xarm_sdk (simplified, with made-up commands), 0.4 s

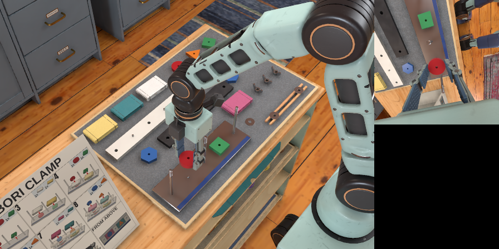R 410 93 131, -1 0 -100, -100 0 1, 47. Base. Camera 0 572 1064, 40 -47 -79, -75 -66 0
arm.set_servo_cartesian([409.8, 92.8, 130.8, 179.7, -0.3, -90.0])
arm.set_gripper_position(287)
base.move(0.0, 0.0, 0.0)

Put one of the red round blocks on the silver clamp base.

arm.set_servo_cartesian([409.5, 92.7, 63.5, 180.0, 0.0, -90.0])
arm.set_gripper_position(229)
